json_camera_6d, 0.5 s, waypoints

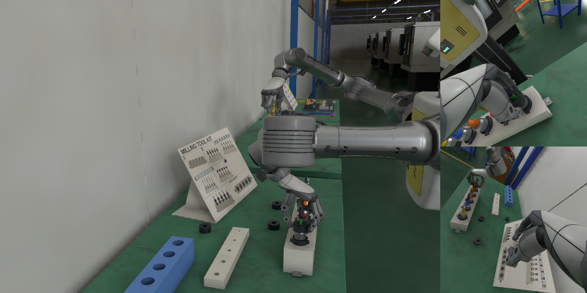R 218 -133 1565, 2 97 25, -65 20 -73, 8, tips 17 34 123, 18 68 124, 7 47 80, -11 43 71. L 229 222 1099, 2 97 25, -97 -5 25, 41, tips 14 -22 134, 26 -79 135, 7 -79 135, -11 -44 68. Base. Camera 627, -2 -97 -25
{"right": {"position": [0.218, -0.133, 1.565], "rotation": [0.761, 0.146, -0.632, -0.648, 0.205, -0.733], "gripper": 0.008, "thumb": [0.017, 0.034, 0.123], "index": [0.018, 0.068, 0.124], "middle": [0.007, 0.047, 0.080], "ring": [-0.011, 0.043, 0.071]}, "left": {"position": [0.229, 0.222, 1.099], "rotation": [-0.254, 0.245, -0.936, -0.967, -0.048, 0.250], "gripper": 0.041, "thumb": [0.014, -0.022, 0.134], "index": [0.026, -0.079, 0.135], "middle": [0.007, -0.079, 0.135], "ring": [-0.011, -0.044, 0.068]}, "base": [0.000, 0.000, 0.000]}

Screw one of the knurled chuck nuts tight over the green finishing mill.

{"right": {"position": [0.218, -0.133, 1.565], "rotation": [0.761, 0.147, -0.632, -0.649, 0.205, -0.733], "gripper": 0.008, "thumb": [0.017, 0.033, 0.123], "index": [0.018, 0.068, 0.124], "middle": [0.007, 0.047, 0.079], "ring": [-0.011, 0.043, 0.071]}, "left": {"position": [0.229, 0.222, 1.099], "rotation": [0.678, 0.172, -0.714, -0.735, 0.182, -0.654], "gripper": 0.034, "thumb": [0.015, -0.031, 0.132], "index": [0.025, -0.076, 0.135], "middle": [0.007, -0.075, 0.134], "ring": [-0.011, -0.044, 0.070]}, "base": [0.000, 0.000, 0.001]}
